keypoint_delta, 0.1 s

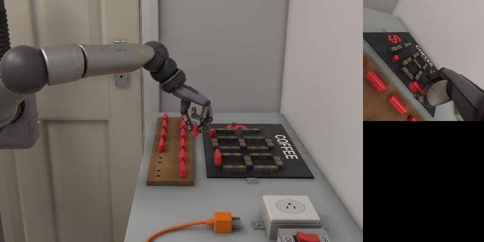R 36 366 1011, 1 100 0, 100 -1 1, 9, tips 13 28 104, 19 50 105, 5 50 105, -9 35 48. Base. Camera 426, 0 33 94, 100 0 0

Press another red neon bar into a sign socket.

R541507532512500501495499501t502519493i499490496m500490496r500501499 B500500500
